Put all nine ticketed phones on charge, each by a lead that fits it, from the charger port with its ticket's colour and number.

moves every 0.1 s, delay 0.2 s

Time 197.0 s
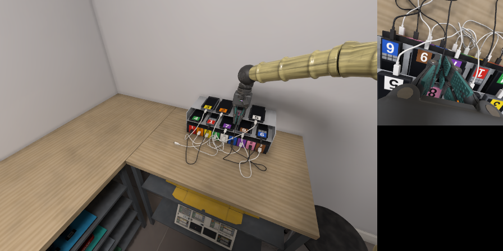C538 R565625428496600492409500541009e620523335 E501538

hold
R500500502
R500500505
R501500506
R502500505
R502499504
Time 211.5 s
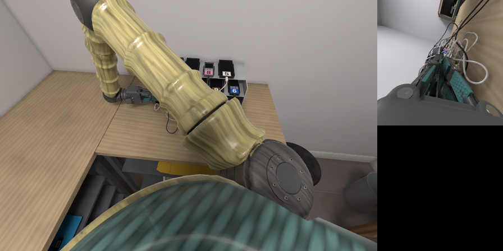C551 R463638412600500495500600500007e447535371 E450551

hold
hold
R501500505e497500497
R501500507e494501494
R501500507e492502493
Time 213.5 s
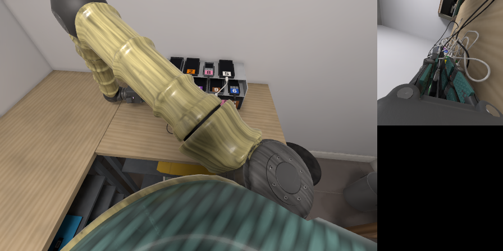C551 R463638413600500495500600500020e440536364 E450551

R466487488500498506500e491485481
R469477478500496518500e508451480
R478471475500495528500
R486473478499495533500
R489478482497495534500
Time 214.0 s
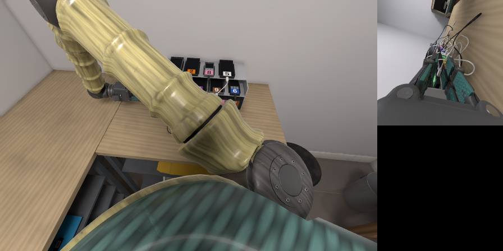C551 R450631407598518499482598500020e438527356 E451551

R490480483495495535500e564431498
R491479483494494536500e576437504
R492478483493494536500e584446508
R491479483492494536500e591456513
R492480484490494536500e597469519
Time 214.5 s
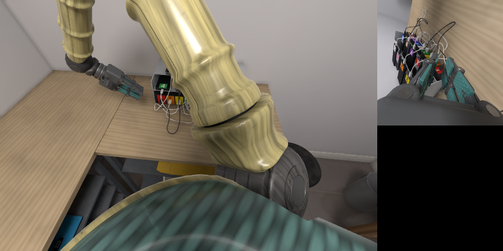C551 R444620397568573506428568489020e467489352 E450551

R492479483489493535500e600483523
R490477481489493533500e598497526
R488477480490494526500
R487480480494497515500
R489487485497499506500
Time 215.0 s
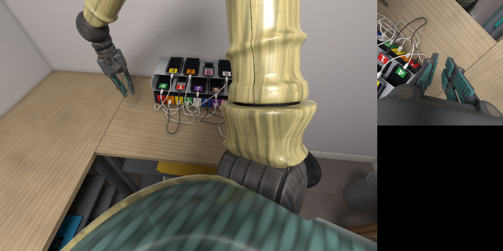C551 R438607386508600494405506469020e523475363 E450551

R493494492
hold
hold
hold
hold
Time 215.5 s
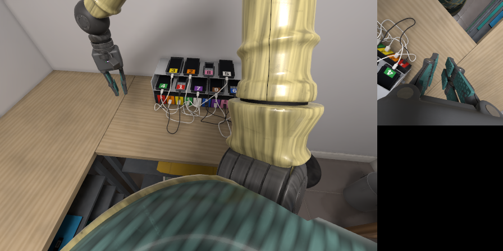C551 R435603382503600492405500469020e527475362 E450551

hold
R500500499
hold
hold
R499499499500500500540
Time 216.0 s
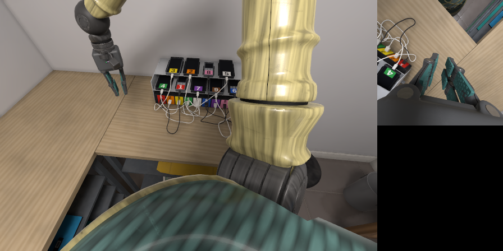C551 R435603382503600491405500469020e527475362 E450551

R500499500500500500540
R500500500500500500540
R500500500500500500540
R500500499500500500540
R500500500500500500536
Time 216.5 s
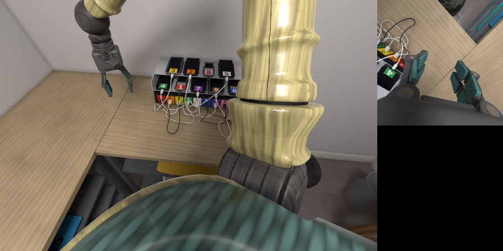C551 R435603382503600491405500469076e527475363 E450551

hold
hold
hold
hold
hold
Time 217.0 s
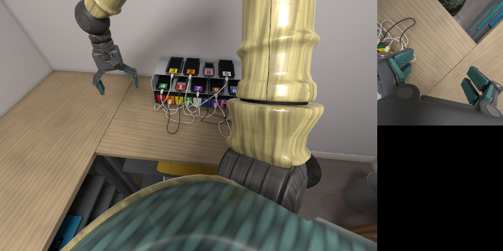C551 R435603382503600491405500469112e527475363 E450551

hold
hold
hold
hold
hold
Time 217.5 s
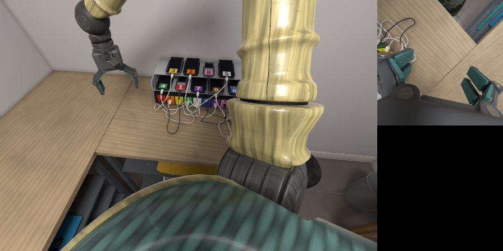C551 R435603382503600491405500469112e527475363 E450551

done
